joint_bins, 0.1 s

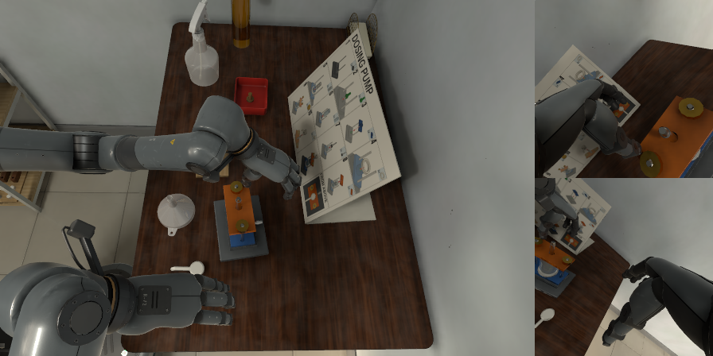R joints 86 77 -55 122 -107 92 -106, 483 -126 284, 5 -2 -100, 98 -18 6, 96, tips 17 -13 122, 29 103 124, 6 107 125, -18 107 121. L joints 48 15 -18 89 28 -90 10, 678 83 162, -2 2 -100, -90 43 2, 75, tips 17 -1 123, 28 -92 124, 6 -92 124, -17 -92 121. Torso joints 546. Camera 555 -217 844, 17 42 -89, 96 -27 5

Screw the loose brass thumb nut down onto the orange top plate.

128 128 128 128 128 128 128 255 128 128 128 128 128 128 128 128 128 128 128 128 124 127 126 136 125 124 132 199 128 128 128 128 128 128 128 128 128 128 128 128 128
